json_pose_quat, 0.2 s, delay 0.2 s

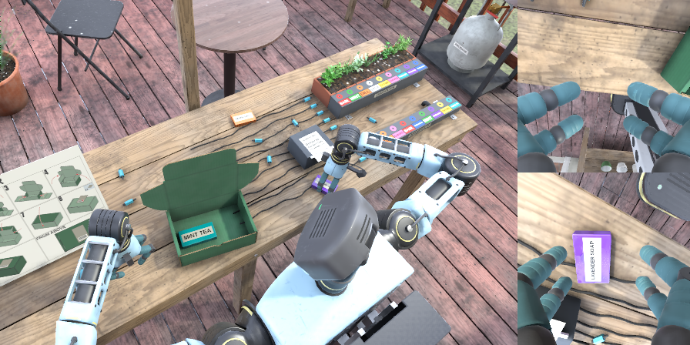R 351 -353 66, 0 1 -100, -41 91 1, 71, tips 19 -44 131, 19 43 131, -19 44 131, -19 -44 131. L 418 315 149, 0 1 -100, 7 -100 -1, 39, tips 18 27 112, 19 -28 112, -19 -28 112, -19 27 112. Base. Camera -63 328 1171, 43 -38 -82, -58 -81 7
{"right": {"position": [0.351, -0.353, 0.066], "rotation": [0.003, -0.210, 0.978, 0.006], "gripper": 0.071, "thumb": [0.019, -0.044, 0.131], "index": [0.019, 0.043, 0.131], "middle": [-0.019, 0.044, 0.131], "ring": [-0.019, -0.044, 0.131]}, "left": {"position": [0.418, 0.315, 0.149], "rotation": [0.004, -0.999, -0.033, 0.000], "gripper": 0.039, "thumb": [0.018, 0.027, 0.112], "index": [0.019, -0.028, 0.112], "middle": [-0.019, -0.028, 0.112], "ring": [-0.019, 0.027, 0.112]}, "base": [0.000, 0.000, 0.000]}

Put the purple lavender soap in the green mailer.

{"right": {"position": [0.354, -0.367, 0.061], "rotation": [0.001, -0.196, 0.981, -0.001], "index": [0.019, 0.044, 0.131], "ring": [-0.019, -0.045, 0.131]}, "left": {"thumb": [0.018, 0.028, 0.112]}}
